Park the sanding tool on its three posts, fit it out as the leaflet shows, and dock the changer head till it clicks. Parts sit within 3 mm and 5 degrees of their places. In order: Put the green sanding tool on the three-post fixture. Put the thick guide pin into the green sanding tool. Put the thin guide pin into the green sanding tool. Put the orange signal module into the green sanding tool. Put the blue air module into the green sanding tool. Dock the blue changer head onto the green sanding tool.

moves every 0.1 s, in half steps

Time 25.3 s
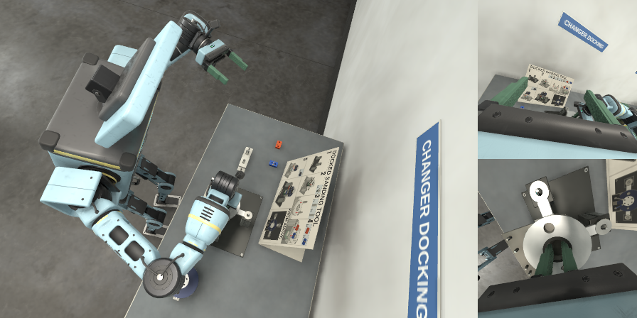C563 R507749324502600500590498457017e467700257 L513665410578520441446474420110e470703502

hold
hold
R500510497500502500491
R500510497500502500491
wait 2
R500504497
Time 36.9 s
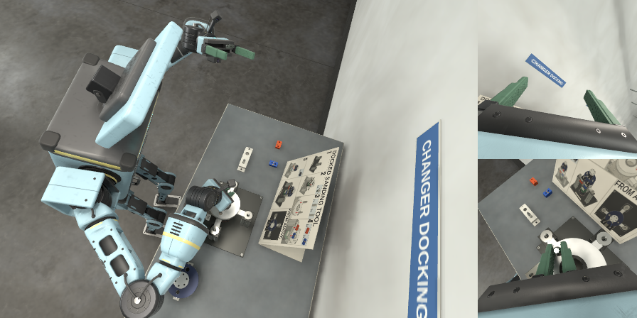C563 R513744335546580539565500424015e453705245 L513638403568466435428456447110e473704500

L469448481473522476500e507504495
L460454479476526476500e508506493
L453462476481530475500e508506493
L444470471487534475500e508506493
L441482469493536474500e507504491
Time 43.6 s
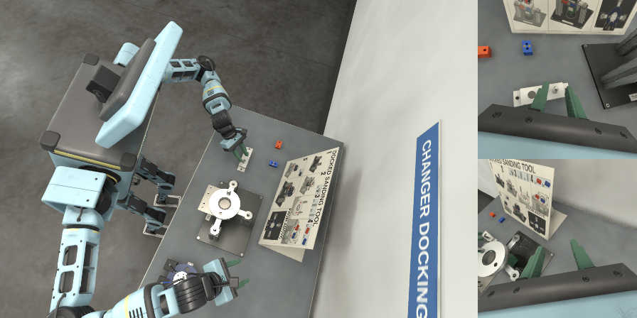C563 R522724263567568529540500408051e412702229 L529777389551574456435500424032e476739485

L511532493e502510491
L507522495500500500468e501508493
L504512495
hold
L500502500
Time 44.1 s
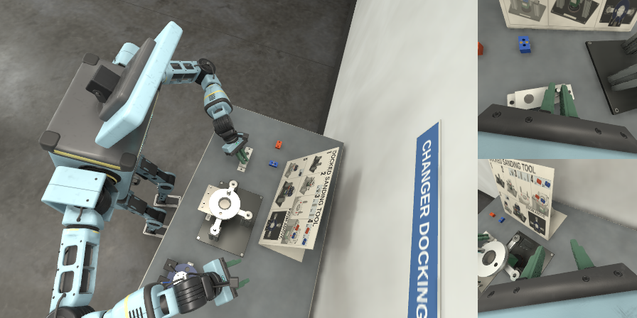C563 R522724263567568529540500408051e412702229 L531782387551574456435500424010e476741484

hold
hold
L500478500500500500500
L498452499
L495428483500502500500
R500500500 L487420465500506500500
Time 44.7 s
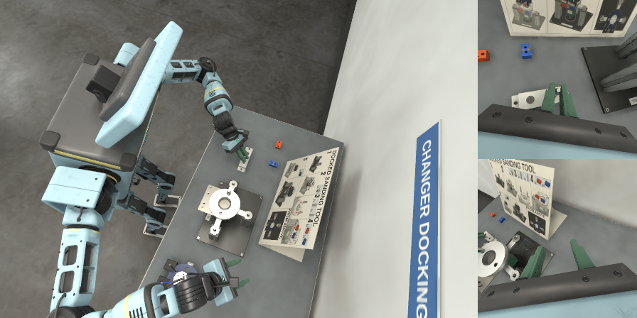C563 R522724263567568530540500408051e412702229 L531775387551574456435500424010e478738483

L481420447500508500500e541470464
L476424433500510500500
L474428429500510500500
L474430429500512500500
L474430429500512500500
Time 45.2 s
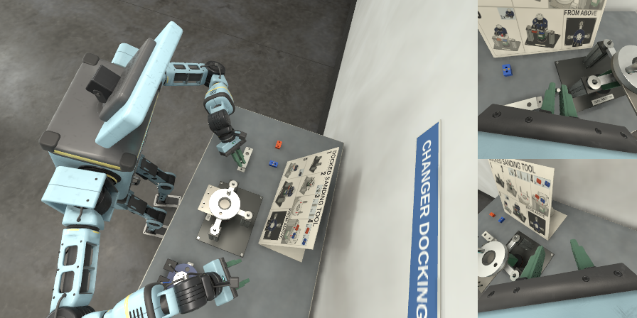C563 R522724263567568529540500408051e412702229 L524753369547574452428500430010e489731470

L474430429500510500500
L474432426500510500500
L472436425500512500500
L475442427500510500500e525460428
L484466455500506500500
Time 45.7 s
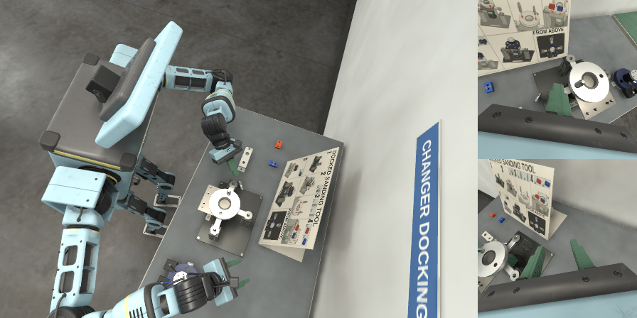C563 R522724263567568529540500408051e412702229 L517735349542574447422500438000e498721450

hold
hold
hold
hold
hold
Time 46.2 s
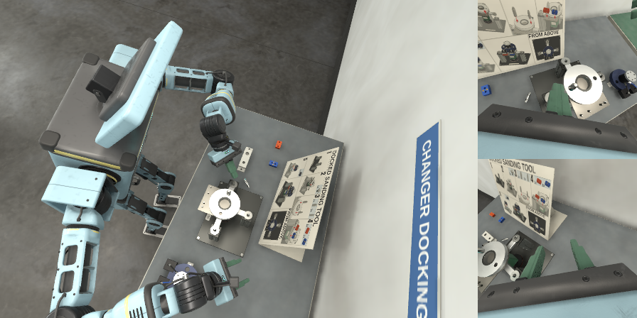C563 R522724263567568530540500408051e412702229 L517734347541574447421500438000e499720448

hold
L512502517500502500534
L527508534502504501500
L540522549503504502500
L542540556503506502500
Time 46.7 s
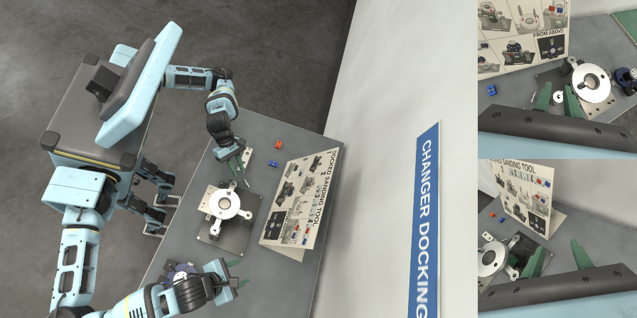C563 R522724263567568530540500408051e412702229 L520735352540575447420500440023e497721455

L537560550502506501500
L530574539502506501500
L523582528504506501500
L518586522504506501500
L514588518503506502500
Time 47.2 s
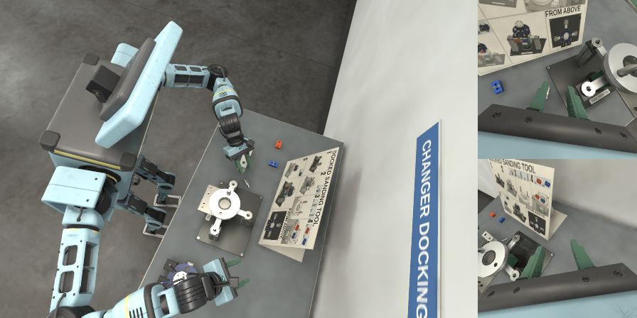C563 R522724263567568530540500408051e412702229 L530756364535577447416500445034e491731465

L512588517502506501500
L510582513502504501500e483526512
L507574511502504501500
L505556507502504501500
L503542505
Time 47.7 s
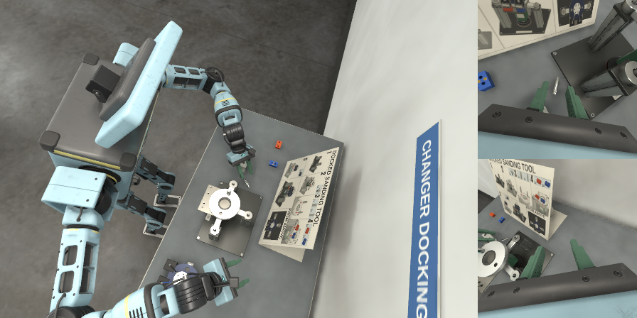C563 R522724263567568529540500408051e412702229 L532775367532579447414500449034e487738468

L502520501
hold
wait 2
L500500500
L501504498500500500496
L502510494
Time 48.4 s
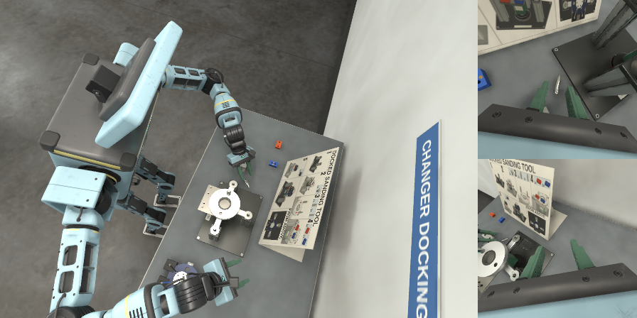C563 R522724263567568530540500408051e412702229 L532779367531579447414500449033e486739468

L503516490
L505522487
L505526487
L504528485
L503526490500498500500
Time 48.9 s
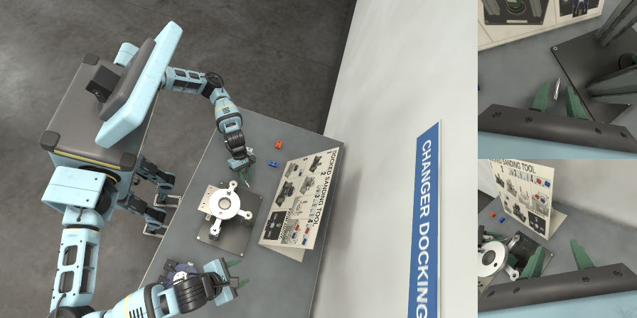C563 R522724263567568529540500408051e412702229 L533786364531579447414500449030e486742464

L502518494
L501510496500500500470
hold
L500502500
hold
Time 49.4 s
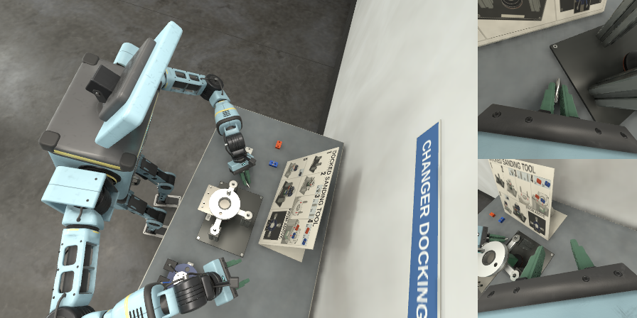C563 R522724263567568530540500408051e412702229 L533788363531579447414500449011e486743463

hold
hold
hold
L499482502
L496462505
L482452524500498500500
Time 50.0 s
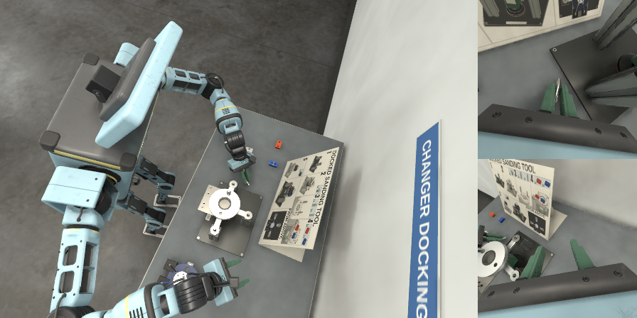C563 R522724263567568530540500408051e412702229 L533783364532579447414500449010e486742464

L464458546500494500500
L453472560500492500500e477486566
L448484566500492500500e469488569
L447494568500492500500e460492570
L447502568500492500500
